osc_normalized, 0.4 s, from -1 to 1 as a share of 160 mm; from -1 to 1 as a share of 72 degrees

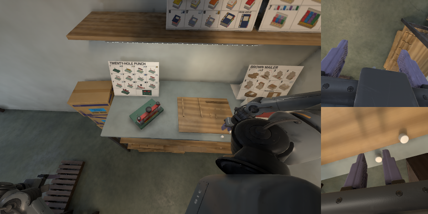R -22 -551 83, 0 0 -100, -90 -43 0, 30. L 605 300 151, 0 0 -100, 58 -82 0, 94. Base. Camera 200 -58 806, 31 -44 -85, -82 -57 0

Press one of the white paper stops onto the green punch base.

[0.000, 0.000, 0.000, 0.000, 0.000, 0.000, 0.36, 0.000, 0.000, 0.000, 0.000, 0.000, 0.000, -1.00, -0.118, 0.190, 0.000]
